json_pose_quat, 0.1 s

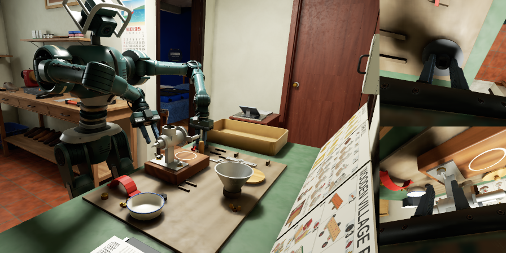R 383 -30 128, 64 -22 -73, 33 94 0, 33. L 422 278 40, 0 0 -100, -100 4 0, 27. Base. Camera 1022 -749 450, -53 81 -27, 83 55 3
{"right": {"position": [0.383, -0.030, 0.128], "rotation": [0.360, 0.156, 0.918, -0.060], "gripper": 0.033}, "left": {"position": [0.422, 0.278, 0.040], "rotation": [0.002, 0.694, -0.720, 0.000], "gripper": 0.027}, "base": [0.000, 0.000, 0.000]}

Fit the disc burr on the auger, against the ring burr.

{"left": {"position": [0.422, 0.278, 0.041], "rotation": [0.001, 0.691, -0.723, 0.000], "gripper": 0.020}}
